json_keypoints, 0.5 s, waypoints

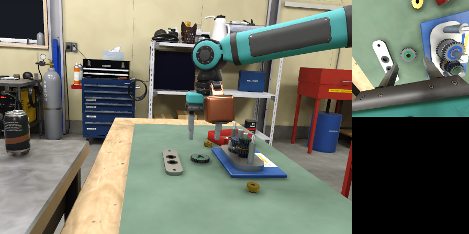R 538 -577 891, 0 0 -100, -94 33 0, 66. Camera 951 54 1098, -44 -87 -21, -90 44 5
{"arm": {"points": [537.6, -577.2, 1011.0, 578.0, -591.2, 891.0, 497.1, -562.7, 891.1]}}

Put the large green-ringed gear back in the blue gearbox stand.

{"arm": {"points": [542.4, -580.6, 946.5, 583.3, -594.9, 826.6, 502.4, -566.5, 826.3]}}
